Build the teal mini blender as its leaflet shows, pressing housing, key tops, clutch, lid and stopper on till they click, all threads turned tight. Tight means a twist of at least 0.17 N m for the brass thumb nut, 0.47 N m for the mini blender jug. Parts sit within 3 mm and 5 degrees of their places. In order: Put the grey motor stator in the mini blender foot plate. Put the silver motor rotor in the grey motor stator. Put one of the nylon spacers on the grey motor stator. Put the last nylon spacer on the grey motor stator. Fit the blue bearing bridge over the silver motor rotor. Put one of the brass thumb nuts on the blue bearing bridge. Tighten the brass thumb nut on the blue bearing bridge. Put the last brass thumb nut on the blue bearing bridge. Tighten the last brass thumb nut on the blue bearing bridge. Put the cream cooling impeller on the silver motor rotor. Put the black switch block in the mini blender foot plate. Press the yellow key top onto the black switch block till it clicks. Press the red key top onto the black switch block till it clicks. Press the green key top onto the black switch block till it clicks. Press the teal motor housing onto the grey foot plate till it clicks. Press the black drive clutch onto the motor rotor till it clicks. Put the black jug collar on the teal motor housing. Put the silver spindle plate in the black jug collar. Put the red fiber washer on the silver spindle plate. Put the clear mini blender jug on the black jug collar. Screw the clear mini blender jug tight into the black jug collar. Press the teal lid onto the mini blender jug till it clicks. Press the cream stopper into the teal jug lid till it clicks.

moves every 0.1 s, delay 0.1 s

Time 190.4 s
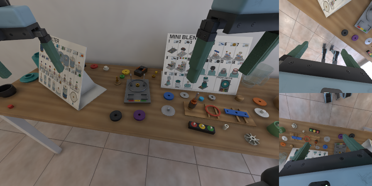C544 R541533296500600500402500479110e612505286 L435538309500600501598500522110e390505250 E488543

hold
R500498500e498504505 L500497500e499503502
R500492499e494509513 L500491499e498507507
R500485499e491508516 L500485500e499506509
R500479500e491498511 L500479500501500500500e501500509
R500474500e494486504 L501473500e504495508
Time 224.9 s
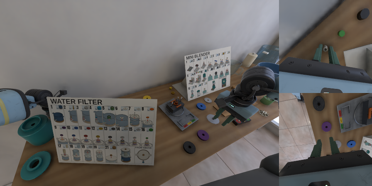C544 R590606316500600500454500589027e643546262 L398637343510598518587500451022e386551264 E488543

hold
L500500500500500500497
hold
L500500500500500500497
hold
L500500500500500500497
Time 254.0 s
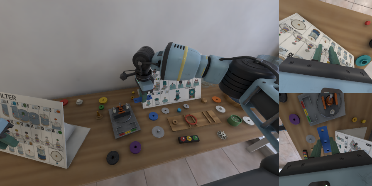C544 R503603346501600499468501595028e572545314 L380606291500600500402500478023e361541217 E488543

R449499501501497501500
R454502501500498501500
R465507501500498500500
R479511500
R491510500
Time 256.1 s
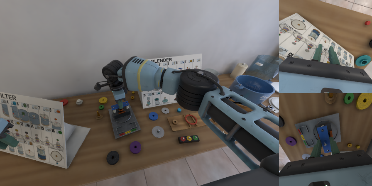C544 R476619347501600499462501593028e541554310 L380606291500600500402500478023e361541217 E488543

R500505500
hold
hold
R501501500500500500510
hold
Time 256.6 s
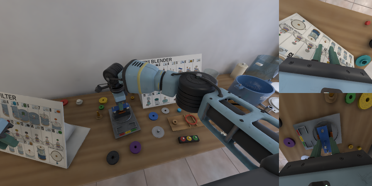C544 R476620347500600499462501593032e542555310 L380606291500600500402500478023e361541217 E488543

R500501500
hold
hold
hold
R500492500 L494501496500500500514
R500483500 L486504491
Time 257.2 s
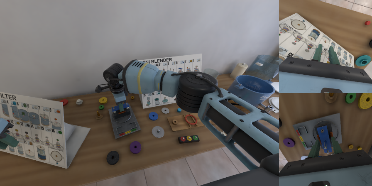C544 R476621347500600499462501593038e542555310 L380606291500600500402500478023e361541217 E488543

R500472500 L474507483
R502467499500502500500 L464510477
R511468498500511500500 L458512474
R522475496500520499500 L457512473
R534481495500527499500 L457512472
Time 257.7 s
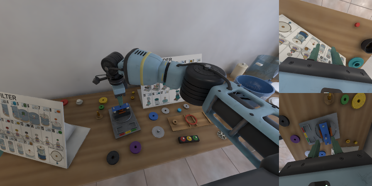C544 R479605347500600500472500596038e549547312 L363611280500600500402500478037e360544203 E488543

R542484493500532500500e549488506 L457512472
R547488492499534500500 L457513472
R548490492499534500500 L457513473
R548492492499534500500 L456512473
R547492492499534500500 L456512473
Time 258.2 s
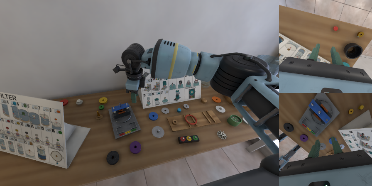C544 R499599343500600500525500597038e570543314 L342617266500600500402500478037e360546193 E488543

R547493491499534500500 L456512472
R548494491500534500500 L457512472
R548494492500534499500 L458512473
R548494492499534499500 L461511475
R547495492499534500500e542494480 L470509481
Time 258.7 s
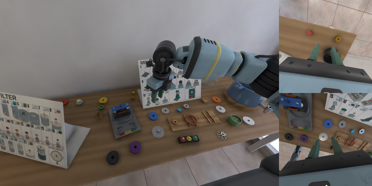C544 R527594338500600500581500558038e600542307 L317624250501600500402501478037e360547191 E488543

R548496492500534500500e542496477 L480505488
R548495492500534500500e540499475 L491502495
R548496492499533500500e537501474
R546496492499532500500e534500473
R543497492499530499500e528500475
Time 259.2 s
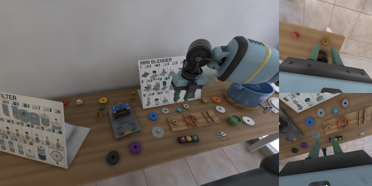C544 R553592334499600500600501500038e621541293 L310626245500600500402500478037e360548192 E488543

R533497494500523499500
R521499497500515500500
R509500499500507500500
R503500500
hold
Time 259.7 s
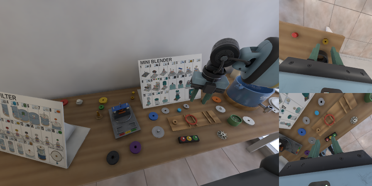C544 R566591331500600500595501469038e628541286 L310626245500600500402500478037e360548192 E488543

hold
L501517498
L501532497501500500500
R499500500 L501533497
L500523499
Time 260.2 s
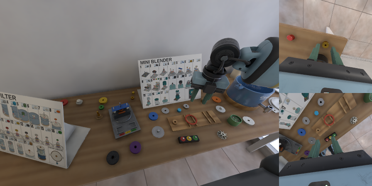C544 R566591331500600500595500469038e628541286 L310636244500600500402500478037e360549195 E488543

L500512499
hold
hold
L500500500
L500500500500500500493
hold
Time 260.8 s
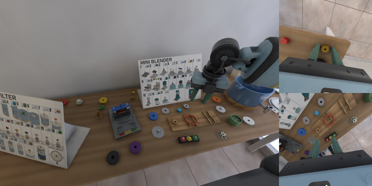C544 R566591331500600500595500469038e628541287 L310639244500600501402500478037e360550196 E488543

hold
L500500500500500500493
hold
L500500500500500500493
hold
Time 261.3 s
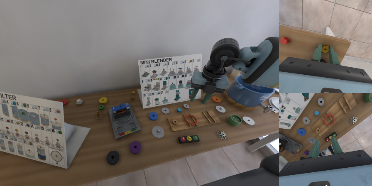C544 R566591331500600500595500469038e628541287 L310639244500600501402500478023e360550196 E488543

L500500500500500500493
L500499501
L500493501
L500484500
L500472500
L501464500500498500500
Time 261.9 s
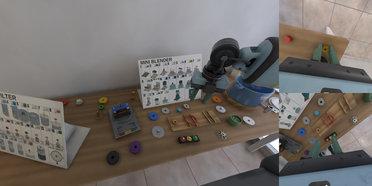C544 R566591331500600500595500469038e628541286 L310632244500600501402500478023e360548193 E488543

L508463501500490500500
L517466501499482500500
L529471502499474500500
L539474503500469500500
L544478503500467500500e506501476
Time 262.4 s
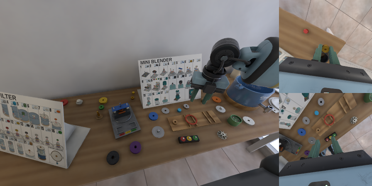C544 R566591331500600500595500469038e628541286 L322615245499600500417499444023e363546181 E488543

L546480503500466499500e505502480
L547481503500466499500e505502483
L547482504500466499500e505501487
L547484503500466499500e504502490
L548484503500466499500e503501493
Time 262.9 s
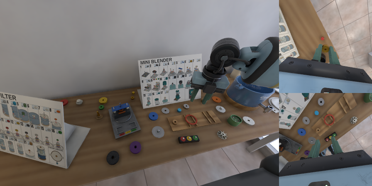C544 R566591331500600500595500469038e628541286 L346605247499600500465500406023e365547172 E488543

L548485504500466499500e501500497
L548486504500466499500e500500501
L547486503500467499500e500501503
L544487503499469499500
L533491502499477499500
